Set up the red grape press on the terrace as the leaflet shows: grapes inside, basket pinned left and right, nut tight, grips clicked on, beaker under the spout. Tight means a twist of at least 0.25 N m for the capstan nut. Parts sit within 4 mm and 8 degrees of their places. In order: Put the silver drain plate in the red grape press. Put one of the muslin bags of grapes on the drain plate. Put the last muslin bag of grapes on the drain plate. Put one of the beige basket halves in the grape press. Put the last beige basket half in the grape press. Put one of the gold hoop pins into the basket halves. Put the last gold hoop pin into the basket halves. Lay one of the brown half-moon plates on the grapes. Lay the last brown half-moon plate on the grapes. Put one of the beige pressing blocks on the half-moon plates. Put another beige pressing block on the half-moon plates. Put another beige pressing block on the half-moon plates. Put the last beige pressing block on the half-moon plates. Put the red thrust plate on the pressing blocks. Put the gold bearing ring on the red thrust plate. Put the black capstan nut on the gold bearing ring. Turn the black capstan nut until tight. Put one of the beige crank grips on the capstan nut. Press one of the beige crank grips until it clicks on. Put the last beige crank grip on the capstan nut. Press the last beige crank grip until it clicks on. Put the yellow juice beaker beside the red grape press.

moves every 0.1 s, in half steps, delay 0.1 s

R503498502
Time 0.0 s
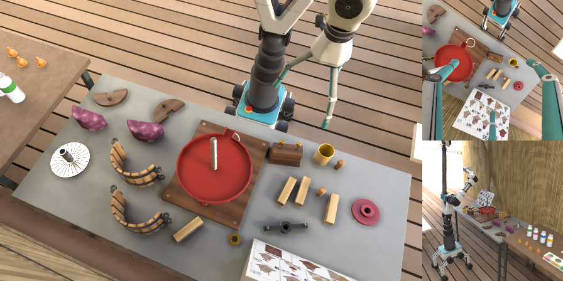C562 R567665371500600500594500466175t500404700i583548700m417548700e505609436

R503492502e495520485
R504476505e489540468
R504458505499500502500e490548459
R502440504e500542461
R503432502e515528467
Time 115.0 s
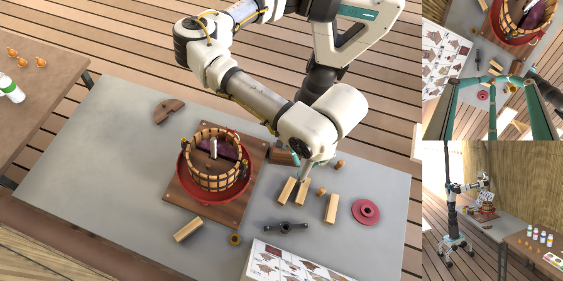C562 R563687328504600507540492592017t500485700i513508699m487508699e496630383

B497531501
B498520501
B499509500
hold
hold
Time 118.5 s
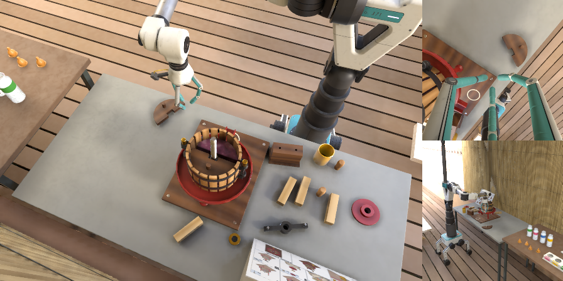C562 R474732415501600501530499595028t500480700i518510699m482510699e492648500

R399582593e520506529
R403580591e511510516
R410578584e505508508
R436572560e498508496
R464564537
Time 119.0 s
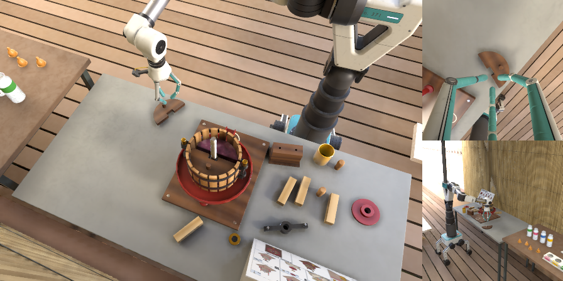C562 R453750434501600500529499596028t500480700i518510699m482510699e496648507

R486542515
hold
hold
R502498501499500502500
hold
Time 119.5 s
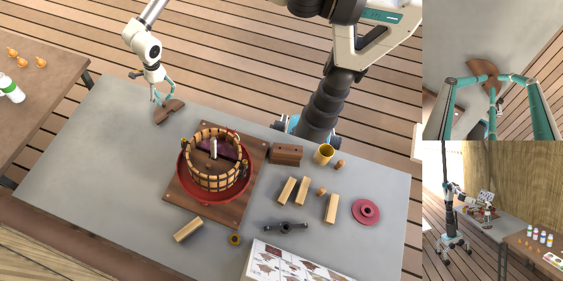C562 R448759439500600500529500596028t500480700i518510699m482510699e496649505

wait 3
R503496499
hold
R504496498
R503496499
R503496499
hold
hold
R505512499
R507528497500498500500
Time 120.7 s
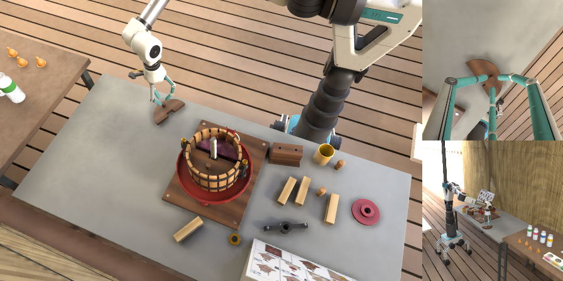C562 R447759438500600500529500596028t500480700i518510699m482510699e496649505

R507538497
R505538499
R503526499
hold
hold
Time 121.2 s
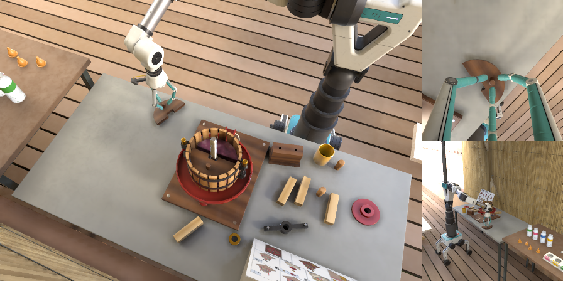C562 R448766438500600500528500596028t500480700i518510699m482510699e494649502

R504498500
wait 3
Rt500506500i496498500m504498500
hold
Rt500506500i496498500
Rt500506500i496498500m504498500
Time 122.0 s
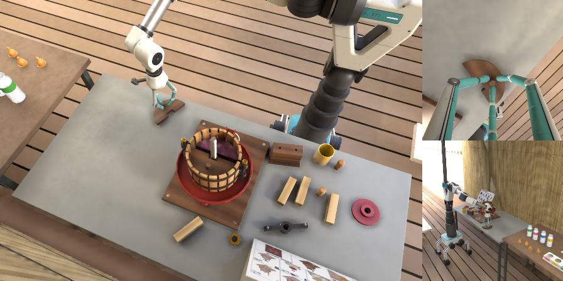C562 R448766438500600500528500596019t500485700i514509699m485508699e494649502

Rt500506500i496498500
Rt500501499i496498500m504498500
Rt500499499i496497500m499500500
Rt500504499i497498499m503498499
Rt500511497i490494496m511494496
Rt500514496i486492494m516491494
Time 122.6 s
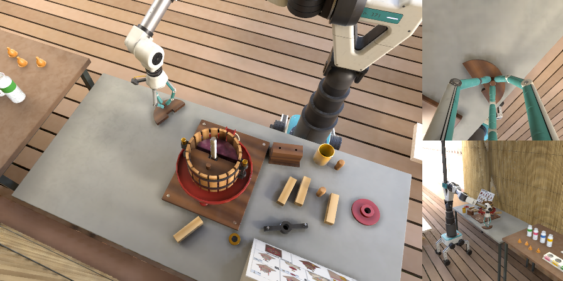C562 R448766438500600500528500596012t500489699i510506700m488507699e494649502

R504484500i486491494
R504462500
R518434490500502500500e510500515
R539412470500506500500e514498520
R562398451500512500500t500512495i485491493m515490493e511498516
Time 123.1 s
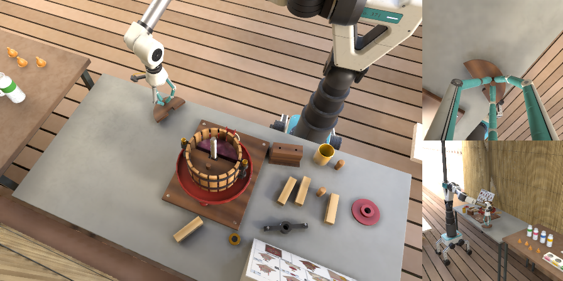C562 R449760437500600500529500596010t500491699i510506699m489507699e495649504

R580394436500522500500t500514494i483490492m518489492e507494509
R589392430501534498500t500516494i481489491m520488491e498496496
R593392427501542498500i480488491m521488491e493498491
R594392426501546498500
R594394426501548498500
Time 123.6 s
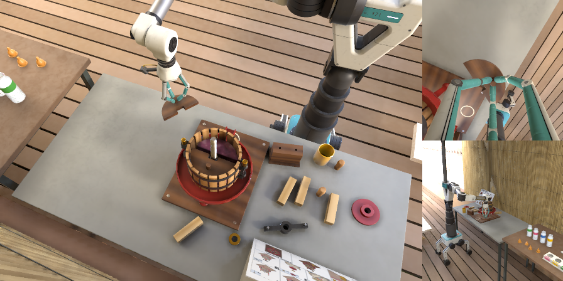C562 R466738423500600500548500588009t500492699i509506699m489507699e496648506

R594394426501550498500
R593396427501550498500
R595396427500550500500
R594396426500550500500
R594404417500554500500
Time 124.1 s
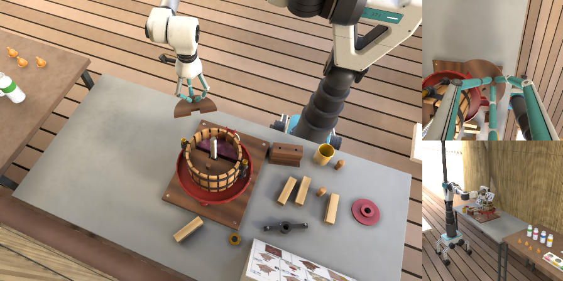C562 R485716407500600500576500565009t500492699i509506699m489507699e491647498

R589414407499556497500
R583432389499560497500
R573452376501560498500
R559470367500554500500i480489491e467486349
R543486370500542500500e479484361
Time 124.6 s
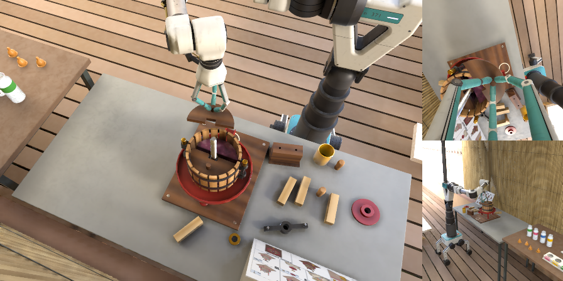C562 R502701385500600500596500529009t500492699i509506699m489507699e481646472

R527500393498528499500
R515522429
R506526464
R503518488499502502500
hold
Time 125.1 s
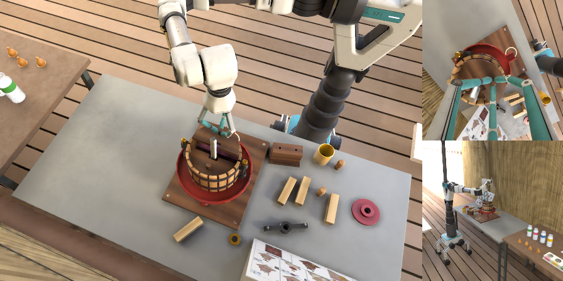C562 R506704367501600500599499513009t500492699i509506699m489507699e478644450

R504500500
hold
hold
Ri480490491m522488490
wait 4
R502496504
hold
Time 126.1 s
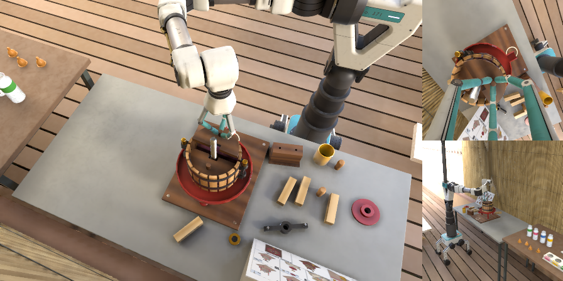C562 R506705367500600500599500513009t500492699i509506699m489508699e478644449

Rm521489490
hold
hold
R500500500494496499500
R497504501489492498500
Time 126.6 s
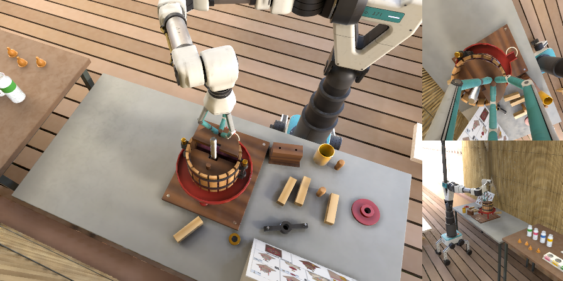C562 R506705367500600500599500513009t500492699i509507699m489508699e478644450

R498514503
R500526504493496500500
R502540501
R503548499
R503552502
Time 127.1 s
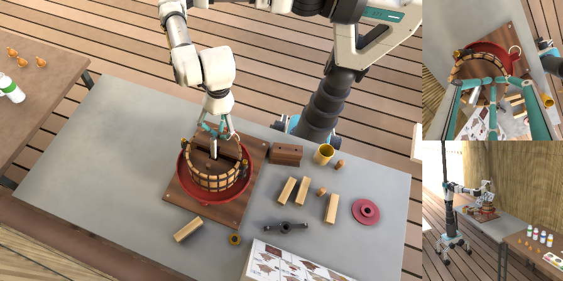C562 R506709367501600495599500517009t500492699i509507699m489508699e478646454

R503548502
R503534502
Ri481490492m521488491
hold
hold
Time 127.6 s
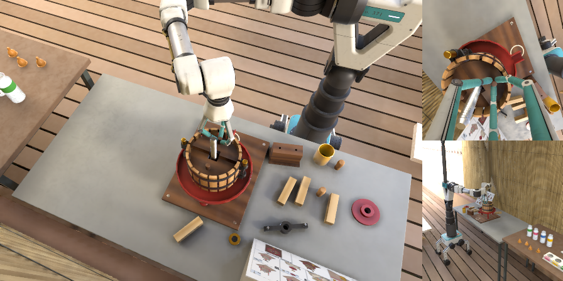C562 R506717367501600494599500517009t500493698i509507699m489509698e478647455

hold
hold
Ri480489491
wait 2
R503494499
R502480501
R503470502500504500500
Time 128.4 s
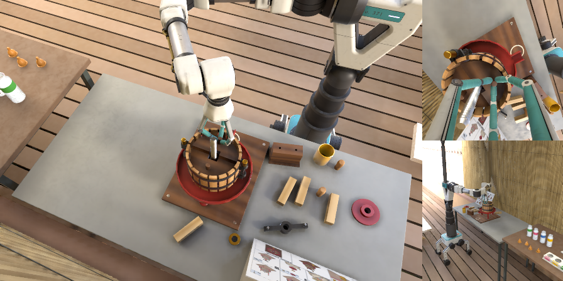C562 R506717367501600495599500517009t500493698i509507699m489509699e478647455

R504462505500506500500i478489490
R506470506
hold
hold
Ri479490491
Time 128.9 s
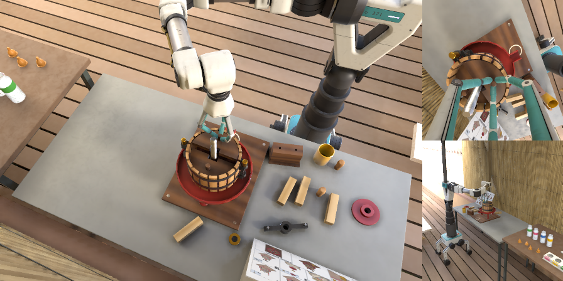C562 R506712367501600495599500514009t500493698i509507699m489509699e478646455

hold
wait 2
R503504499
R504514500
R503522502
R503524502
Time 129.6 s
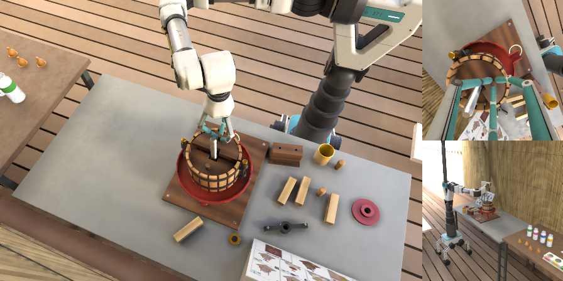C562 R506713367501600495599500514009t500493698i509508699m489509699e478647455

R503524502
R503522502
R502514501
R502506501
Ri481490492m522489491
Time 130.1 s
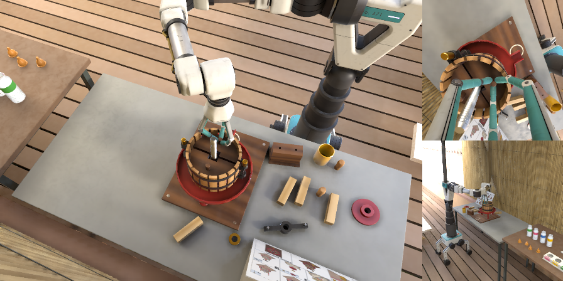C562 R506718367501600495599500514009t500493698i508508699m488508699e478648455

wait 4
R503500502500500500500t500507498i490495497m512495496
Rt500501500i500500501m500500501
Rt500499500i501501500m499500500
Rt500499500i501501500m499501500
Rt500498499i502501499m499501499
Ri502501500
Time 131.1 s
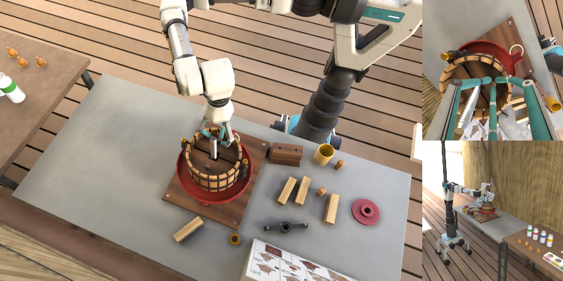C562 R506718367501600495599500514013t500490699i509508699m486509700e478648455

hold
Ri503502501
hold
Ri504502501
Ri504503501
hold
Ri505503502
hold
R503496502
R503476502i505503502
R503448499
R498408492i504503501
R495380481500502500500t500497500i499499499e497472477
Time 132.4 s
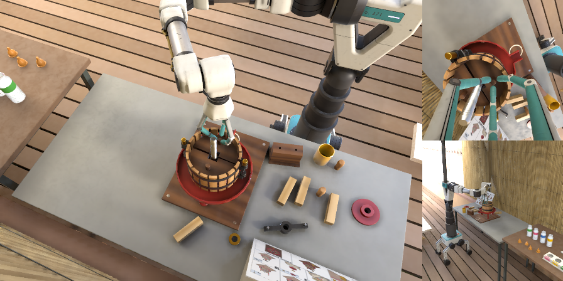C562 R506714367501600495599500514018t500489698i514511700m486510699e478647455

R492368474500504500500t500496501i498497499m501499500e498464464
R490372466500508500500m501498500
R482400449502518501500
R473434425503534499500i500499500
R460474396504554498500
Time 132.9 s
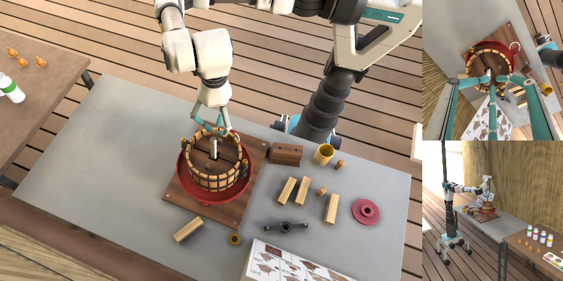C562 R503689360501600495600500507018t500485699i513509699m486508699e478641447

R452504378504570498500
R452542375504574500500
R455574384503570502500
R460602396502562501500
R461618409501556503500
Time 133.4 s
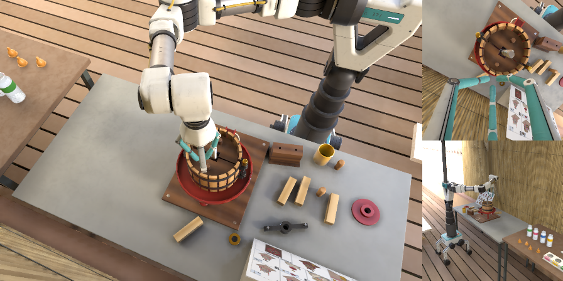C562 R493695335501600499592499460018t500485699i513508699m486508699e481640425

R467628419501550503500e523540435
R471634429499546502500e524544437
R474640438499540502500
R476644443499536502500
R476646446499528502500
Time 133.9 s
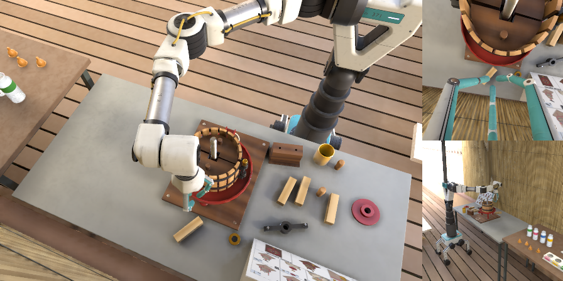C562 R486723319501600500573500431018t500485699i513508699m487508699e487648409

R478646447499524502500
R482642449498516503500
R483636455498512503500
R489612468
R493584484
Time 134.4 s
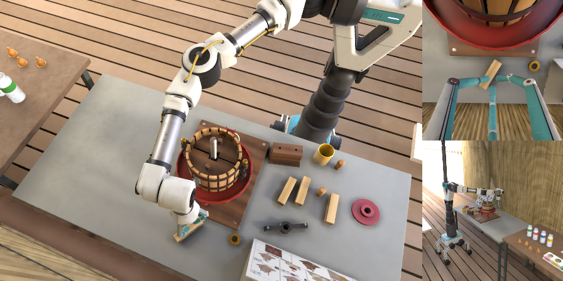C562 R481753307501600501562500421018t500485699i513508699m487508699e496662395

R499548495
hold
hold
hold
hold
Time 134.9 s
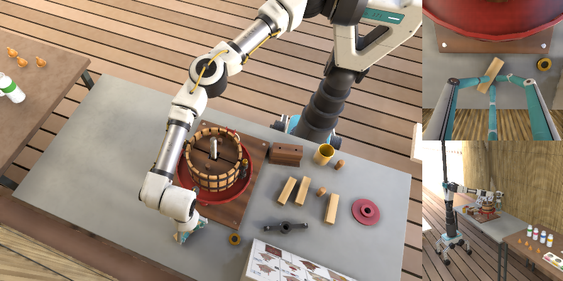C562 R480762306500600500561500421018t500485699i513508699m487508699e501667391

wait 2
R502512504t500493500i506503500m495503500
R502528504t500487500i511506500m490506500
R502540504t500484500i514508500m486508500
R503540502t500489500i510506500
R503526502
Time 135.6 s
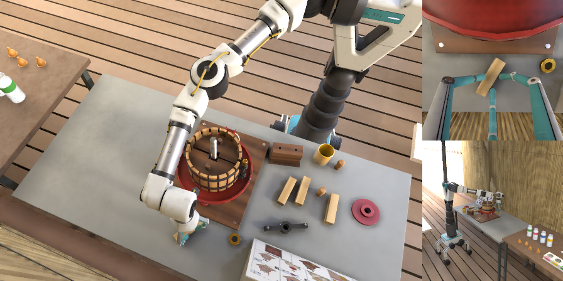C562 R480766306500600500561500421042t500472699i524514699m477514699e502669390

hold
hold
hold
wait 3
Rt500504500i496498500m504498500
hold
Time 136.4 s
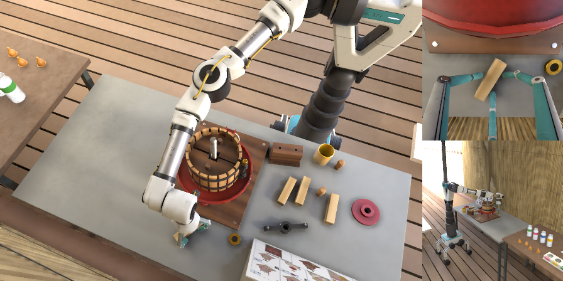C562 R480770306500600500561500421053t500467699i529517699m472517699e503671389

Rt500504500i496498500m504498500
Rt500504500i496497500m503498500
Rt500504500i496497500m503498500
Rt500504500i496498500m503498500
Rt500499500i496498500m503498500
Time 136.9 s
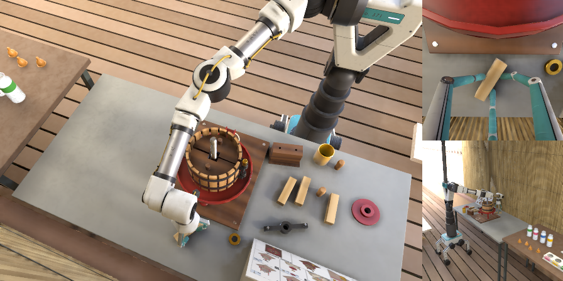C562 R480770306500600500561500421039t500474699i522513699m478513699e503671389

Rt500499500i496497500m503498500
Ri496497500m499500500
Rt500504499i497498499m503498499
Rt500506499i497498499m504497499
Ri497497499
R502484504
R502462504
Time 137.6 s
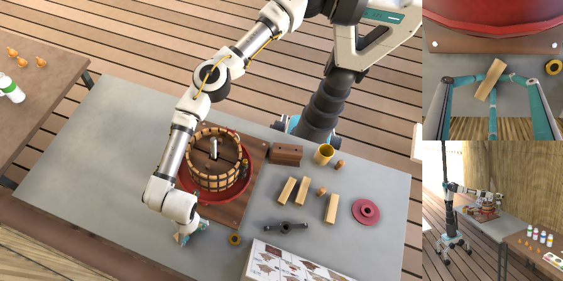C562 R480770306500600500561500421033t500474699i517511699m481512699e503671389

R500426507
R500390516i498496499
R499362525
R498348534500498500500
R498342538501496498500
